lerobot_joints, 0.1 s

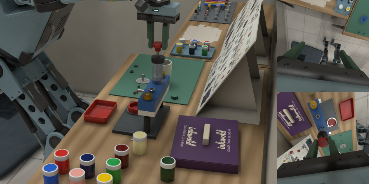R joints 133 53 -92 70 -85 101 113, 579 -441 238, 1 0 -100, -99 12 -1, 30. L joints 153 54 -84 120 126 -108 73, 351 239 356, 0 0 -100, 0 -100 0, 110. Torso joints 392. Camera 849 -1649 703, -23 86 -45, 96 26 1
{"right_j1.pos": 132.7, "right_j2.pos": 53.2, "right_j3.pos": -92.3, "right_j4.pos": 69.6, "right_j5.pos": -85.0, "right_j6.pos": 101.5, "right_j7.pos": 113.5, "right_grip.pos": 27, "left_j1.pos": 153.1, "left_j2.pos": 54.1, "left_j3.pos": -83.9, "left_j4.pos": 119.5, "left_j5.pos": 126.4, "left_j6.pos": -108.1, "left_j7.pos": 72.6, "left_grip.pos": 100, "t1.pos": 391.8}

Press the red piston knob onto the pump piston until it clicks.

{"right_j1.pos": 132.4, "right_j2.pos": 53.1, "right_j3.pos": -92.3, "right_j4.pos": 69.3, "right_j5.pos": -84.9, "right_j6.pos": 101.6, "right_j7.pos": 113.3, "right_grip.pos": 18, "left_j1.pos": 153.2, "left_j2.pos": 53.9, "left_j3.pos": -83.9, "left_j4.pos": 119.3, "left_j5.pos": 126.5, "left_j6.pos": -108.2, "left_j7.pos": 72.7, "left_grip.pos": 100, "t1.pos": 391.4}
